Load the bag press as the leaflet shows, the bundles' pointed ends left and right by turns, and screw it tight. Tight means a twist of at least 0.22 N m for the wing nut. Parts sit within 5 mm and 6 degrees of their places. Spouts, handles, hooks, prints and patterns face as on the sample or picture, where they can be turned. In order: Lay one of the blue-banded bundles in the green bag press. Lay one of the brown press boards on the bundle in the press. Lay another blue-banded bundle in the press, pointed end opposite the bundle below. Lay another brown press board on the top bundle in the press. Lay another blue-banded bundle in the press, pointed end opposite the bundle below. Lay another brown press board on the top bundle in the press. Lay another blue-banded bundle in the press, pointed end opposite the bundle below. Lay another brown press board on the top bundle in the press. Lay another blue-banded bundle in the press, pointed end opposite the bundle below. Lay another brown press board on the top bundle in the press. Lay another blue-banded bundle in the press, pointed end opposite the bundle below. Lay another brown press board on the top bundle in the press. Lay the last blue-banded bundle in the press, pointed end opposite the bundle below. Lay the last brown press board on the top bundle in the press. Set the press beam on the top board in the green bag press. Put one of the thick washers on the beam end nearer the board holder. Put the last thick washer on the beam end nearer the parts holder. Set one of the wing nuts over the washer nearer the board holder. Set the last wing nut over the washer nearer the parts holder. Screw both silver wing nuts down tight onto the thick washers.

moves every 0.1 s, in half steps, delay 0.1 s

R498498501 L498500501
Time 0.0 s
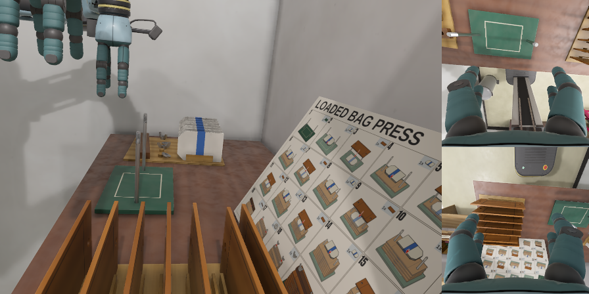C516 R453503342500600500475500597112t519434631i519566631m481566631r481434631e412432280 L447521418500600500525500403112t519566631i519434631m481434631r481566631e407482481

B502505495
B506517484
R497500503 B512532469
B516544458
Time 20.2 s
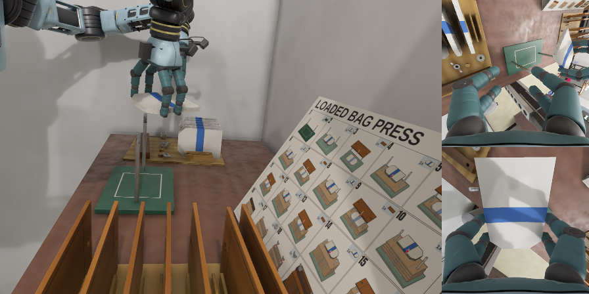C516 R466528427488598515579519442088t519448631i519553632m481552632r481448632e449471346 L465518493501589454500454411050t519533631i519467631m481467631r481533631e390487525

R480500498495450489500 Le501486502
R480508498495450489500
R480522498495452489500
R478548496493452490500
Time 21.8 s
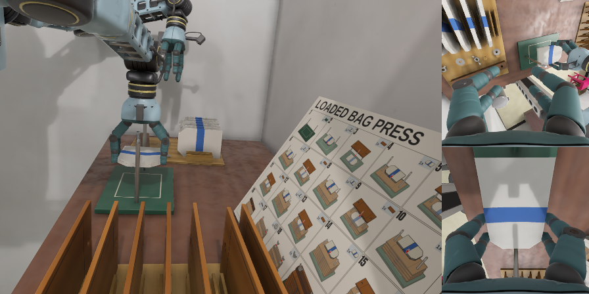C516 R459560427500600500599500515088t519448631i519552632m481552632r481448632e449483354 L463517497499592462498462408050t519533631i519467631m481467631r481533631e389484525

R497510499e499502503
R497524497e499510509
R497550497e497524509
R499568498e495534516
R499576498
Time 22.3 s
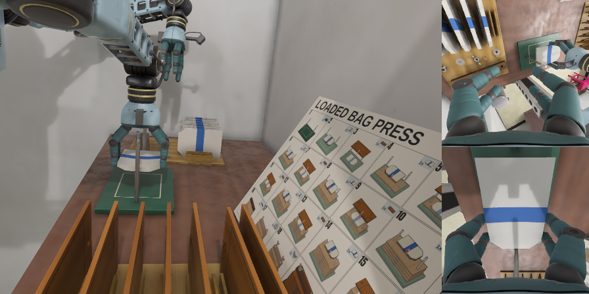C516 R459565427500600500599500515088t519448631i519552632m481552632r481448632e448486355 L463517497499592462498462408050t519533631i519467631m481467631r481533631e389485525

R499570498
R497552497
R497532497
hold
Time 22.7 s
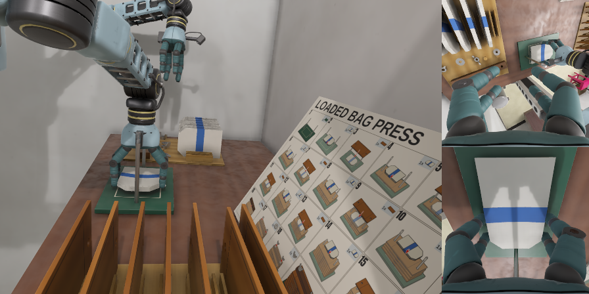C516 R459576427500600500599501515088t519448631i519552632m481552632r481448632e447492357 L463517497499592462498462408050t519533631i519467631m481467631r481533631e389485525

hold
hold
hold
Rt500502500i500496500m500497500r500504500
Rt500501500i500499500m500499500r500501500
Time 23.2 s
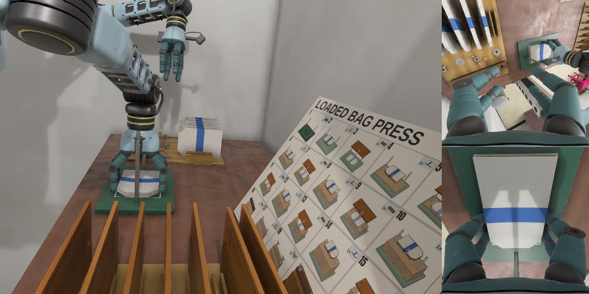C516 R459577427500600500599500515088t519448631i519553632m481552632r481448632e447492357 L463517497499592462498462408050t519533631i519467631m481467631r481533631e389485525

R497496499t500498500i500502500m500502500r500498500
Rt500496500i500504500m500504500r500496500
R497490499t500495500i500505500m500505500r500495500
R499482498t500495500i500503500m500503500r500497500
